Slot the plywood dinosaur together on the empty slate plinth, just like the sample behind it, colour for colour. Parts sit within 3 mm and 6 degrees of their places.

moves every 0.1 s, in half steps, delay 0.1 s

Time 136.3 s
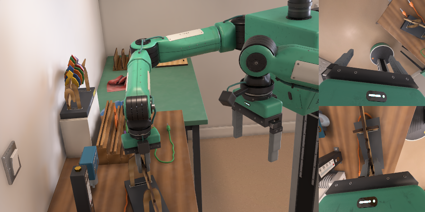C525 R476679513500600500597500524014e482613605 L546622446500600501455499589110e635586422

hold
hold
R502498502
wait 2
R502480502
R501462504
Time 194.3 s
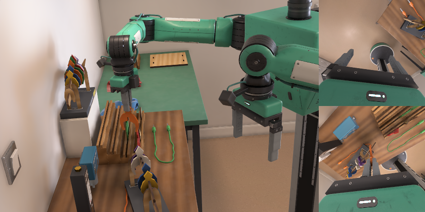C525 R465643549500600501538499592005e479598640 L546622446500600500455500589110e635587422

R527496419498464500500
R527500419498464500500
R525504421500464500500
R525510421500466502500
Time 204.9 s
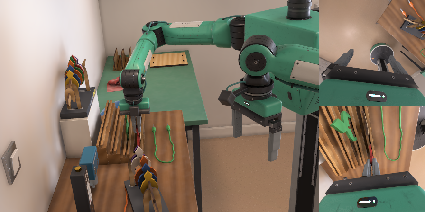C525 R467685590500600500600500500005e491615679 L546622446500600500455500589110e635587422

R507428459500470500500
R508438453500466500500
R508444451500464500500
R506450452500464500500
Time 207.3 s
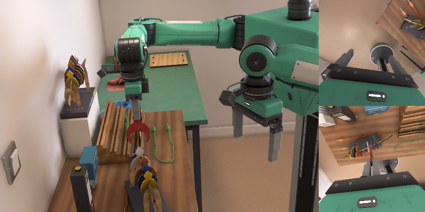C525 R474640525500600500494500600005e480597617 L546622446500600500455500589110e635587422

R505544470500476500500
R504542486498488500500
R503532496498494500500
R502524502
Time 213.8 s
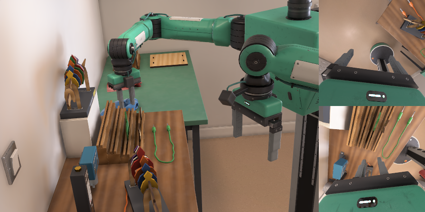C525 R460656587500600500586500551034e488605674 L546622446500600501455500589110e635587422

R487526569500536500500
R487526567500536502500
R489532567500536502500
R489538567500534500500
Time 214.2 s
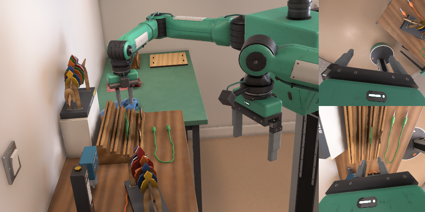C525 R457662602500600500597500525034e495607686 L546622446500600500455500589110e635587422

R488548563500532500500
R489558555500530500500
R495556534500518500500e510510512
R498548510e498504498
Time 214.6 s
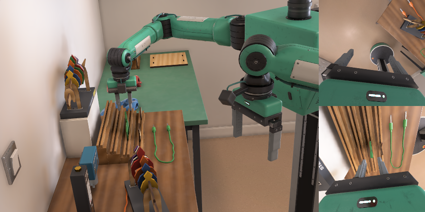C525 R455674615500600500600500501034e502611695 L546622446500600500455500589110e635587422

R502534500
R502522498
R502512500
R502506500
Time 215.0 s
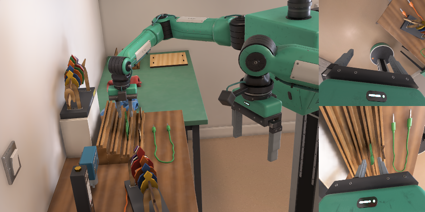C525 R455681616500600500600500501034e502612695 L546622446500600500455500589110e635587422

R502502500
R502500500
hold
hold
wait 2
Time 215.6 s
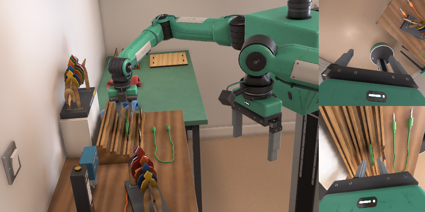C525 R455682616500600500600500501034e502612695 L546622446500600500455500589110e635587422

R504498499
hold
R502498498
hold
hold
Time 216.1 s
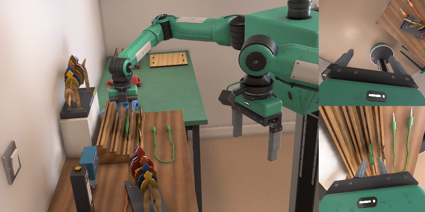C525 R455682615500600500600500501034e502612694 L546622446500600500455500589110e635587422

R502498500500500500466
hold
hold
hold
hold
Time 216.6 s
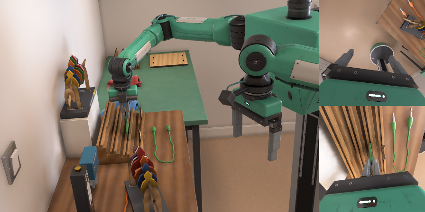C525 R455682615500600500600500501005e501612694 L546622446500600500455500589110e635587422

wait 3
R502480502
R502458498
R506432485500492500500
R509416467500482500500
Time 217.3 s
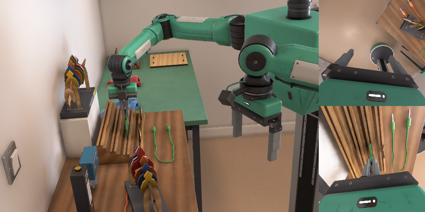C525 R455678615500600500600500501005e502611695 L546622446500600500455500589110e635587422

R514420448502474500500
R517428434502468500500
R518438428500464500500
R517448430500464498500e464480444
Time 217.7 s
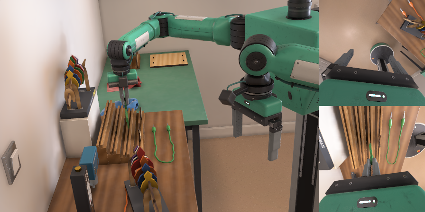C525 R457661604500600501598500520005e496607688 L546622446500600500455500589110e635587422

R517452430500464500500e465480440
R519456430500464500500e467482438
R519462428500462500500e470482436
R517464430500462500500
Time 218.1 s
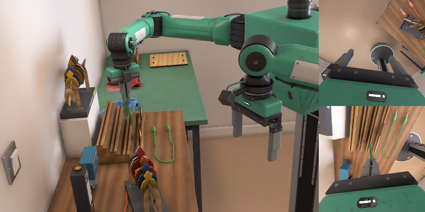C525 R461650588500600501589499546005e489603676 L546622446500600500455500589110e635587422

R517466430498464500500
R517468430498464500500
R517472430500464500500
R517474430500464500500
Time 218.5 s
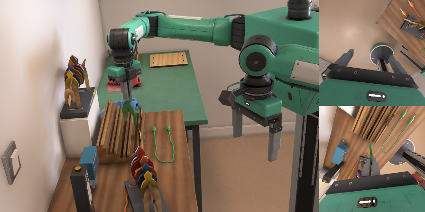C525 R464643572501600500572499570005e484600662 L546622446500600500455500589110e635587422

R517476430500464500500
R517478430500464500500
R517480430500464500500
R517484430498464500500
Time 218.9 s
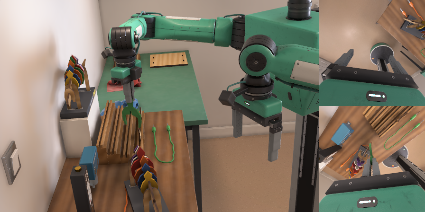C525 R467638555501600501549499587005e480597646 L546622446500600500455500589110e635587422

R519488432498464500500
R519492432500464500500e499490429
R517494432500464500500
R517498430498464500500
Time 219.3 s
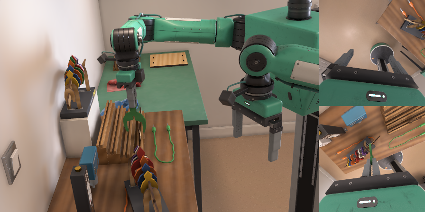C525 R471635539501600501523499597005e479595630 L546622446500600500455500589110e635587422

R517508430498464500500
R517516432498464500500
R515532433500464500500
R514546439500468502500
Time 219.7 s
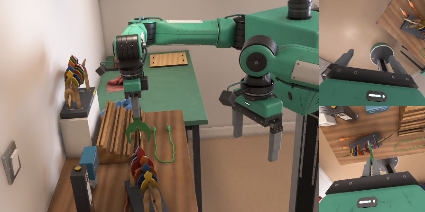C525 R474637523502600501495499600005e480596614 L546622446500600500455500589110e635587422

R513550457498476502500
R507546479498486500500
R503532494
R502522500
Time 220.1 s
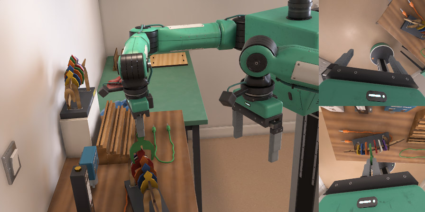C525 R477648513501600501476499597005e482601605 L546622445500600501455499589110e635587422

R502514502
R502508502
hold
R501500504
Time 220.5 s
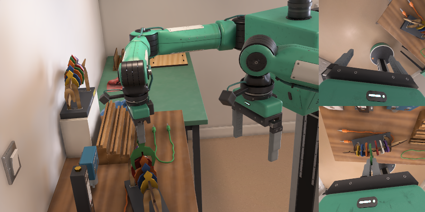C525 R477652512501600501476500597005e482603604 L546622446500600501455499589110e635587422

hold
hold
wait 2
R499498504
R499498504500498500500
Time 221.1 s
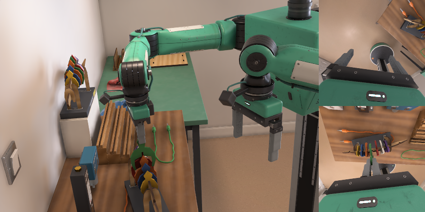C525 R477652512502600501476499597005e482603605 L546622446500600501455499589110e635587422

hold
R501498504
hold
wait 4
R502514502
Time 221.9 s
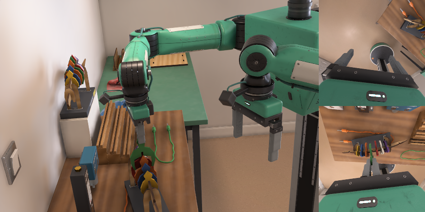C525 R476652512502600501475499597005e482603605 L546622446500600501455499589110e635587422

R502530502
R501534504498500502500
R499528504
R501524504
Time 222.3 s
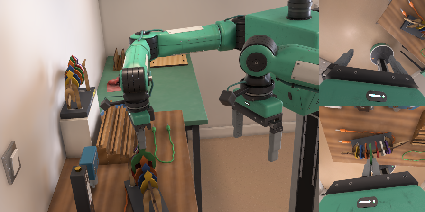C525 R476658512501600501475500597005e481606605 L546622446500600501455499589110e635587422

R504524503
R502522502
R502522502
R502518502
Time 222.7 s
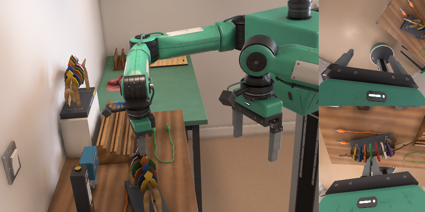C525 R476663512501600500475500597005e481609605 L546622446500600501455499589110e635587422

R502512502
R501506504
hold
hold
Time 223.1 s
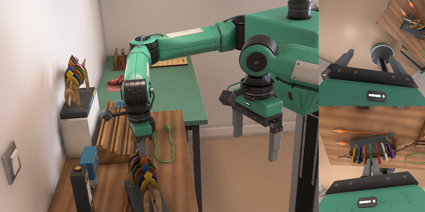C525 R476666512500600500475500597005e481610605 L546622446500600501455499589110e635587422

hold
R502500502500500498510
R502498502500500498508
hold
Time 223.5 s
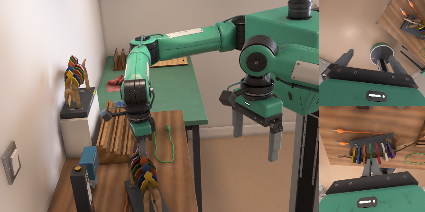C525 R476666512501600500475500597005e481610605 L546622446500600501455499589110e635587422

hold
hold
R501498504
hold
hold
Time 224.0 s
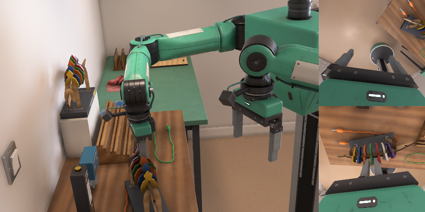C525 R477666512501600500475500597013e481610605 L546622446500600501455499589110e635587422

R502482502
R501462504
R500450510500504502500
R500446524500508502515
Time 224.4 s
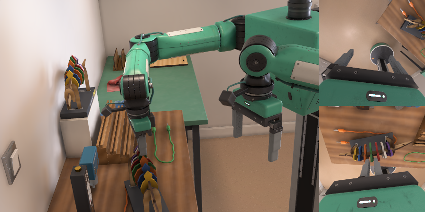C525 R477661513501600500476500597013e481608606 L546622446500600501455499589110e635587422

R497460556500518500500
R494480588500528498500
R494494604500532498500
R493502608500534500500
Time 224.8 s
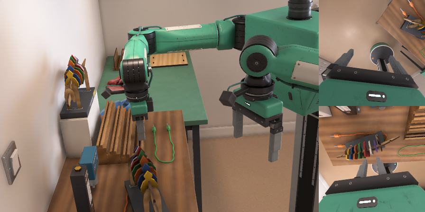C525 R476654527501600500492500600028e479605617 L546622446500600501455499589110e635587422

R495508607500534500500e498500601
R495512607502534500500
R495512607502534498500
R494514604500534498500
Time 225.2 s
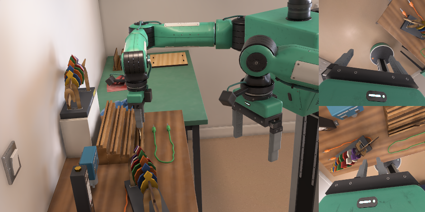C525 R474656550500600500518500598028e479605640 L546622446500600501455499589110e635588422

R493518606500534500500
R493518606500534500500
R494518604500534500500
R496520605502534500500
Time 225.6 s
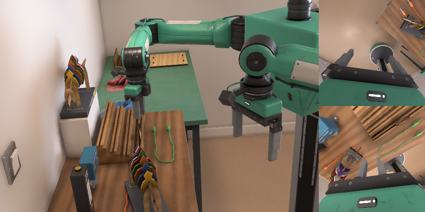C525 R473660573500600500543500590028e484608663 L546622446500600501455499589110e635587422

R496520605502534500500e542502590
R494520604500534500500
R494522604500534500500
R494526602500534498500
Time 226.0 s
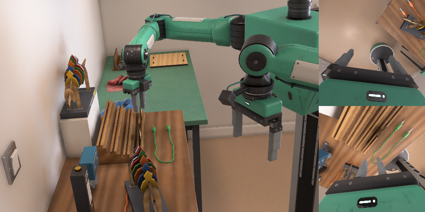C525 R471665597500600500566500575028e494609684 L546622446500600501455499589110e635587422

R494524600500534500500
R494526600500534500500
R496526601500534500500
R494528602502534500500
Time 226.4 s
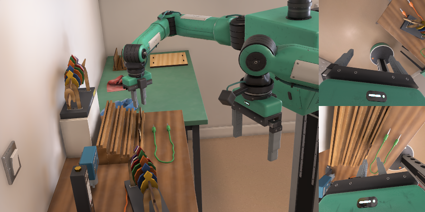C525 R470671619500600500583500555028e508610701 L546622446500600500455500589110e635587422

R494528600502532500500
R495530598500532500500
R495532598500532500500
R495536598500532500500
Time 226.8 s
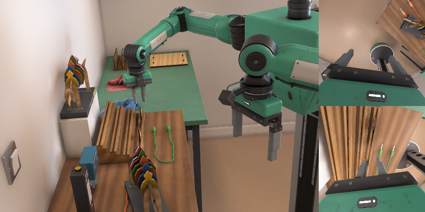C525 R468678642501600500595499533028e523609714 L546622446500600500455500589110e635587422

R495540596500532502500
R495542594502532502500
R497550585502528500500
R497556570500524500500
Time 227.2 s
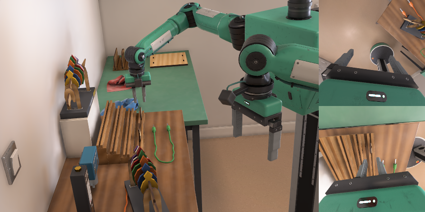C525 R467688663500600500600500509028e534607720 L546622446500600500455500589110e635587422

R497554542500514500500
R500546514
R502534500
R502520498
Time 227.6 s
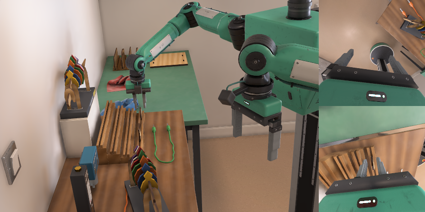C525 R466699671500600500600500500028e535606721 L546622446500600500455500589110e635587422

R504512499
R504508499
R502502500
hold
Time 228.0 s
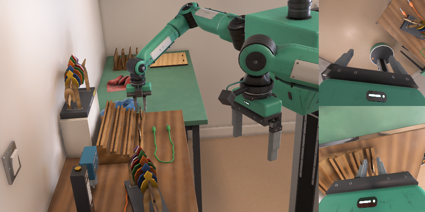C525 R467702671500600500600500500028e534607720 L546622446500600500455500589110e635587422

hold
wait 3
R503498496
hold
hold
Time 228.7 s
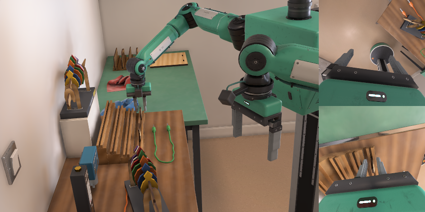C525 R466702671500600500600500500028e534607720 L546622446500600500455500589110e635587422

hold
R502498500500500500472
hold
hold
hold
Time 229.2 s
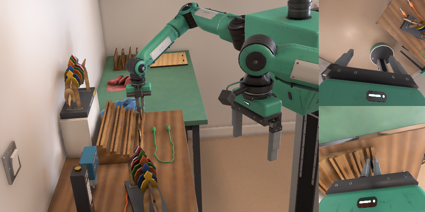C525 R466702671500600500600500500005e534607720 L546622446500600500455500589110e635587422

hold
hold
R502480500
R503458496
R505438479500496502500
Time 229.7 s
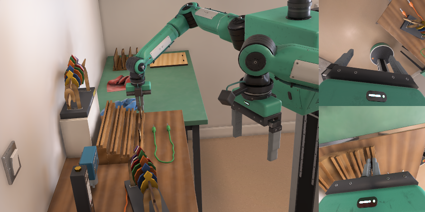C525 R466700671500600501600500500005e534607720 L546622446500600500455500589110e635587422

R507426457500488500500
R506426436500482500500
R507434420500478500500
R508442410500476500500
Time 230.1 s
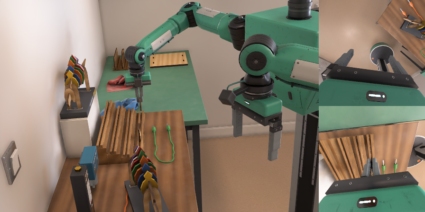C525 R467684659500600500599500510005e535606721 L546622446500600500455500589110e635587422

R509446406500474500500
R511452407500474500500
R511454407500474500500e436504457 Le498502500
R509456404500474500500e431498451
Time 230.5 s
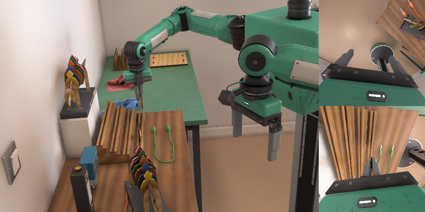C525 R469673639500600500595500530005e524609715 L546622446500600500455500589110e635587422

R509456402500472500500
R511462403500472498500
R509464402500474500500
R509466402498474500500
